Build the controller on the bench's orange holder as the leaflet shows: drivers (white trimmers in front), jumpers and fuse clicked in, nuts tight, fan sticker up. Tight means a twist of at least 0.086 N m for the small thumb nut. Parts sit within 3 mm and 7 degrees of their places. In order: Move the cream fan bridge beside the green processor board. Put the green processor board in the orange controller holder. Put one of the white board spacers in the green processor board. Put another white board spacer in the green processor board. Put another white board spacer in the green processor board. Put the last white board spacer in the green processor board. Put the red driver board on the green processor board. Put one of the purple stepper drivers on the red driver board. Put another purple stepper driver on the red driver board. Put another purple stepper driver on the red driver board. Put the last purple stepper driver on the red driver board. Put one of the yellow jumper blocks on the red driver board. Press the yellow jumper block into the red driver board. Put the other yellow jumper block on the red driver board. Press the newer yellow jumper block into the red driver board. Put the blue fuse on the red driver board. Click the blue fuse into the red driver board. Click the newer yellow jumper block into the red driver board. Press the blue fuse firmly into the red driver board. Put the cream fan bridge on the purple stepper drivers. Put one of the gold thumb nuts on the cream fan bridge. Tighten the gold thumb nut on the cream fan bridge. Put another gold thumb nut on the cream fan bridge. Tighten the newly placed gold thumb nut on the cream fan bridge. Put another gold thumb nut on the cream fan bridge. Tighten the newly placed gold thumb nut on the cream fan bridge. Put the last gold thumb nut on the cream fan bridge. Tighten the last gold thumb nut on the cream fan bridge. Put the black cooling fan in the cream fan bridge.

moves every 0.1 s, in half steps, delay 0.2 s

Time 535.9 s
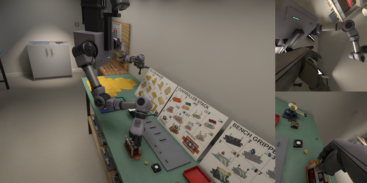C526 R514662415500600499472499404000t511541622i521558625m505550622r488543556l472540551e454637481 L519596564550482415583539540096t515512623i526395624m505394625r484394622l460398603e473618682

Rt508522491i499488496
Rt508521492
Rt507514495i499492497m500498499r500499502l500499502
Rt506500499i500500499m500506501r500499505l500499504
Rt504491501i500505500m500512502r500497507l501497506
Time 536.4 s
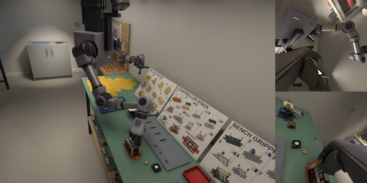C526 R515661415500600499469499405000t509541623i521558625m505550623r488543556l472540551e456636481 L519596564550482415583539540096t515512623i526395624m505394625r484394622l460398603e473618682

Rt505489501i500505500m500511502r500498507l501498506
Rt506490502i500505501r500499505l500499505
Rt506494501i500502500r500500504
Rt503499501m500501500r500500502
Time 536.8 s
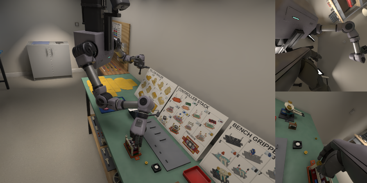C526 R516661415500600499469499405016t512531624i522563625m505562625r489540564l473537557e457636481 L519596564550482415583539540096t515512623i526395624m505394625r484394622l460398603e473618682

R500502502500492502500t501501500
R502502502500456500500t499502500
R500502500502420500500
R494502501502400500500t499501500
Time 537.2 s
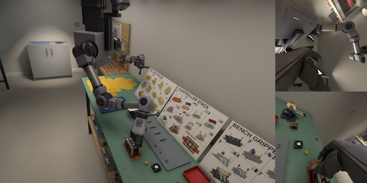C526 R517661415500600499475499403019t516529625i522564625m505563625r489540566l473537559e457636481 L519596564550482415583539540096t515512623i526395624m505394625r484394622l460398603e473618682

R496500500500396500500
R500498500500396500500
R500498500500394498500
R498498500502394498500
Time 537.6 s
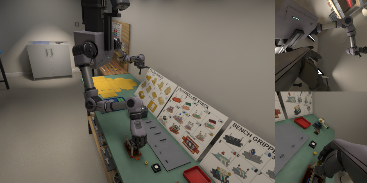C526 R516661416499600499545500411018t515530625i522564625m505563625r489540566l473537559e440640476 L519596564550482415583539540096t515512623i526395624m505394625r484394622l460398603e473617682

R496498500502394500500
R498498500502396500500
R500498500502396498500t500502500m500499500
R500498498504396498500t500505500i500496500m500495500
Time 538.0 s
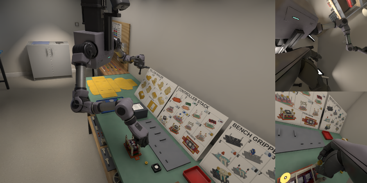C526 R516661416498600499595501469018t515530624i522564625m505563625r489540566l473537559e424634460 L519596564550482415583539540096t515512623i526395624m505394625r484394622l460398603e473617682

R500496498504402498500t500505500
R502494500502438498500t500505500i500496500m500495500
Rt500505500i500496500m500501500
R498500502502496500500t500501499i500496500
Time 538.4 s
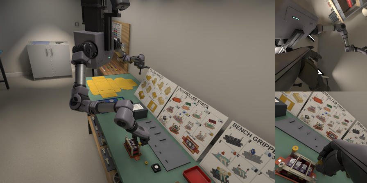C526 R516661415500600499592500538011t515534625i522560625m505560625r489540566l473537559e427624449 L519596564550482415583539540096t515512623i526395624m505394625r484394622l460398603e473618682

Ri500496500
Rt501507498i500499499m500495498
R500500500500506500500t501514496i500496498m500493498r500500497l500500498
R500500498500532500500t501515496m500493498
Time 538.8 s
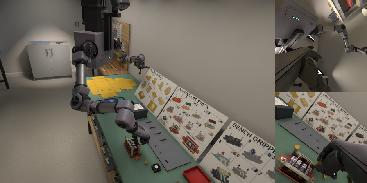C526 R516661416500600500591500542011t515534624i521558626m505561625r489540566l473537559e429623449 L519596564550482415583539540096t515512623i526395624m505394625r484394622l460398603e473618682

R500500500500558500500t501516495i500494498m500493498r500500497l500500497
R502500500500570500500t502518494i499492497m500492496r500500497
R502500500500574500500t503520493i499491497m500490496r500500497l500500498
R502500500498572500500t505522492i499490497m500489495r500500497l500500498
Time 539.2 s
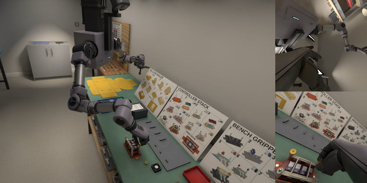C526 R515661416500600500599500514007t514537624i521558625m505559626r489540563l473537557e425625450 L519596564550482415583539540096t515512623i526395624m505394625r484394622l460398603e473618682

R502500498498574500500t507525490i499490496m500488494r500500497l500500498
R502500498500574500500t509526489m500487493l500501498
R501500496500574500500m500486493r500501497l500501498
R501500494498572500500l500501498
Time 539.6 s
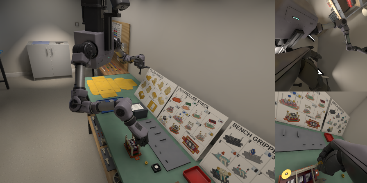C526 R516661416500600500592500460006t511537624i521556624m505559626r489540559l473537554e422633458 L519596564550482415583539540096t515512623i526395624m505394625r484394622l460398603e473618682

R499498492498574502500i500495498l500501498
R497500492498574502500t501522491m500483492r500501499
R495500493498574502500t499519492i500495498m500484492r500502499l500501499
R491500495499576504500t498516492m500486494l500501499
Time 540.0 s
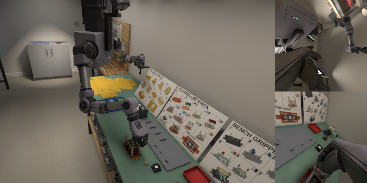C526 R517661417501600501559500419000t519541623i521552623m505560626r488541557l473539552e432639470 L519596564550482415583539540096t515512623i526395624m505394625r484394622l460398603e472618682

R492502497500570504500
R492502499500542504500
Ri499491497
R488504499500504504500i499490496
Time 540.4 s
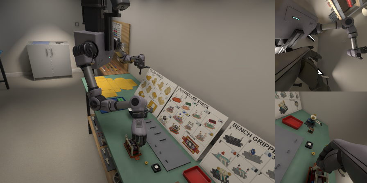C526 R518661416502600500511500401000t520546622i521556624m505559626r488543556l472540551e446640479 L520596564550482415583539540096t515512623i526395624m505394625r484394622l460398603e473618682

R488504499500502504500t498517492m500486493
hold
Rt498513494i499493497m500490495
Rt499505498i500498499m500496498
Rt500499500i500501500m500501500
hold
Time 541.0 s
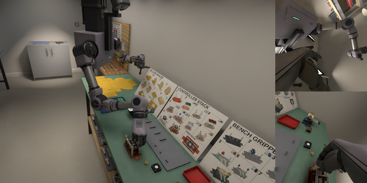C526 R518661415501600499508499400000t521546622i521556624m505559626r488543556l472540551e448639480 L520596564550482415583539540096t515512623i526395624m505394625r484394622l460398603e473618682

Rm500501500
Rt497498500i500500499m500501500
Rt497496501i500502500m500503500
Rt494488501i500505500m500504499r500499503l500499502
Rt491484503m500502500r500499505l501498505
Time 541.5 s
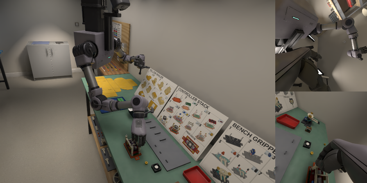C526 R517661415501600499508499400000t523545622i521558625m505561626r488543556l472540551e447639480 L519596564550482415583539540096t515512623i526395624m505394625r484394622l460398603e473618682

Rt490481503i500503501r500499505l501497506
R494506501500492502500t489485502m500499500r500499506l500499505
R498502500500452502500t496495500r500499505l500500504
R500500500502412502500t501502500r500499504
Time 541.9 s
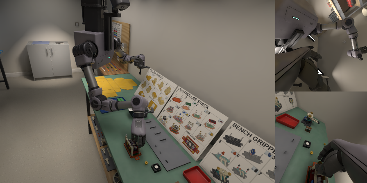C526 R516661416500600499508499400017t516531624i522563625m505564626r488542560l473538555e447639480 L519596564550482415583539540096t515512623i526395624m505394625r484394622l460398603e473618682

R496500500502392500500t503505500
R498500500502388500500l500500501
R500500500502388500500
R500498500502388498500t501501500i500497500m500498500
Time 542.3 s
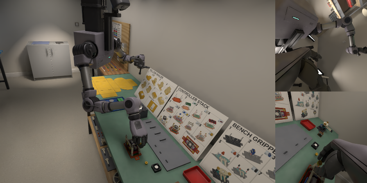C526 R516661416499600500558500418020t514528624i522563626m505563626r489541565l473538559e434640472 L519596564550482415583539540096t515512623i526395624m505394625r484394622l460398603e473617682

R498498500502386498500t500504500i499494500m500495500
R498498500502396498500t500505500m500495500
R500496500502434498500i500499500m500494500
R500498500502474498500t500504500i500500499m500494499
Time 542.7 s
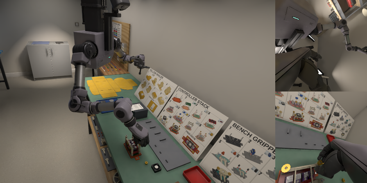C526 R516662416499600499599501488016t515531624i522561626m505561626r489540565l473538560e422630455 L519596564550482415583539540096t515512623i526395624m505394625r484394622l460398603e473617682

Rt500502499i500495499m500498499
R498500500502500500500t501508497i499493498m500497497r500500499l500500498
R500500500502506500500t501512496i499491498m500495497r500500497
R500500500500532500500t502518493i499489496m500491495l500500497
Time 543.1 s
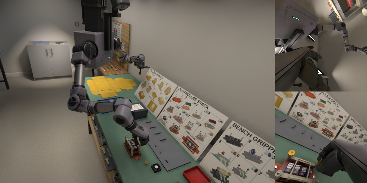C526 R516661416500600499598500517010t515534625i522559626m505557626r489540565l473538560e424626451 L519596564550482415583539540096t515512623i526395624m505394625r484394622l460398603e473618682

R500500500500558500500t502519493i499489496m500491496r500500497
R500500502500572500500t503520492i499488495m500491495r500500497l500500498
R500500500500576500500t504523491i499487495m500489495l500500498
R500500498500576500500t506521492i499489496m500489495r500500497l500500498
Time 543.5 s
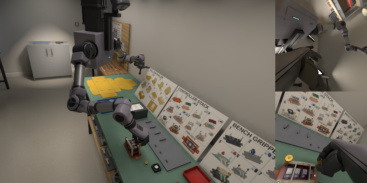C526 R516661416500600500600500495006t514536623i521557626m505557625r489541562l473538557e422629453 L519596564550482415583539540096t515512623i526395624m505394625r484394622l460398603e473618682

R500500498498576500500t508520493r500501497l500500498
R500500496498576502500t510523491m500487494l500501498
R500500498500576502500t510526489i499487495m500486493r500501498l500501498
R502500500500574500500t510527488i499484493m500489494r500501498l500501498
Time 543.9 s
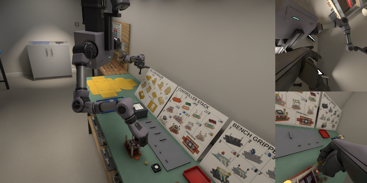C526 R516661416500600500582500443007t510535623i521556625m505558625r488541559l473538554e426637464 L519596564550482415583539540096t515512623i526395624m505394625r484394622l460398603e473618682

R500500500498570500500t508527488
R498500500498544502500i499486494m500487493r500501499l500501499
hold
hold
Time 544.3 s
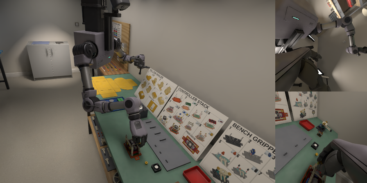C526 R517661416501600500541500409006t512536623i521556625m505557625r488542556l473539552e438640475 L519596564550482415583539540096t515512623i526395624m505394625r484394622l460398603e473618682

Rt508521492i499490496m500489495
Rt503507498i500497499m500496499
Rt500499500i500501500m500501500
hold
Rt500499500
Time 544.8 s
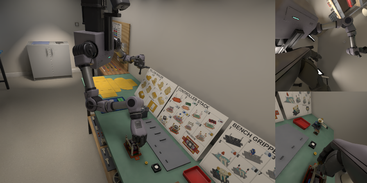C526 R517661416500600500534500406007t511535624i521556625m505559626r488543556l472540551e440640477 L519596564550482415583539540096t515512623i526395624m505394625r484394622l460398603e473618682

Ri500500499m500500499
Rt501497500i500502500m500503500
Rt502493500i501507499m500507500r500499503l500499502
Rt503494500i501507499m500506500r500499505l500499504
Rt503497501i501506500m500503500r500499505l501498505
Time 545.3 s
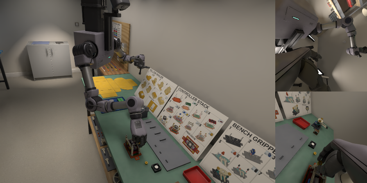C526 R516661416500600500534500406012t511533624i522560625m505560625r488543556l472540551e440640477 L519596564550482415583539540096t515512623i526395624m505394625r484394622l460398603e473618682

Ri500502501r500499506l500499505
Rr500499505l500499504
Rt501500500i500498500r500499504
Rt501500500i500499500
